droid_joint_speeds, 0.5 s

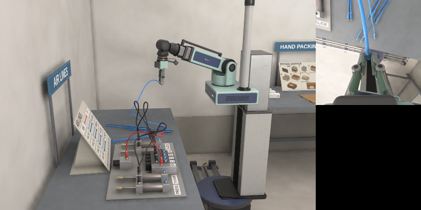R joints -23 110 20 20 0 -107 6, 496 186 1147, 5 1 -100, 29 -96 0, 12. Torso joints 717. Base. Camera 632 2211 1591, -5 -96 -28, -100 6 -1

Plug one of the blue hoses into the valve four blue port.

[-0.26, 0.46, 0.002, 0.002, -0.31, 0.04, 0.49, 1.00, 0.000, 0.000, 0.000, 0.000]
